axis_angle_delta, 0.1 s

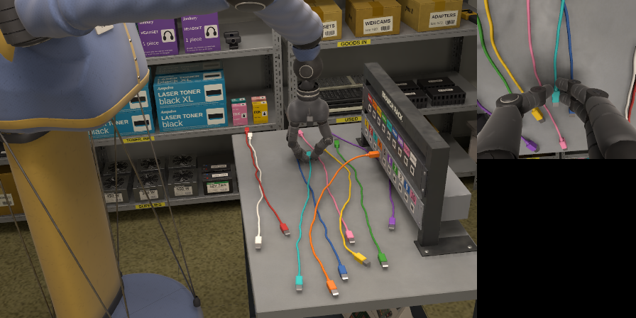R 667 53 22, -1 3 -100, -99 -15 0, 6, tips 0 -17 176, 15 7 178, -15 15 178. Base. Camera 882 -1336 802, -25 83 -49, 96 25 -7

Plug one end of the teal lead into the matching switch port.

position: 0.0 0.0 0.5; rotation: 0.85 -0.05 0.52 0.3; gripper: 0.0; thumb: 0.0 1.0 -0.4; index: 0.0 -0.8 -0.3; middle: 0.0 -0.9 -0.3
base: 0.0 0.0 0.0
